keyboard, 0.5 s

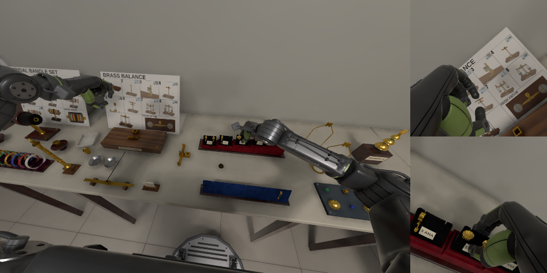R 180 477 431, -12 98 15, 17 -13 98, 7, tips 15 35 125, 24 56 126, 6 57 124, -10 43 56, -22 42 51. L -355 283 442, 11 93 36, -27 37 -89, 6, tips 18 -32 106, 18 -63 108, 6 -43 74, -10 -40 66, -22 -40 59. Base. Camera 552, 0 73 68, 100 0 0

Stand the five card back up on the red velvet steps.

R> f2 x7
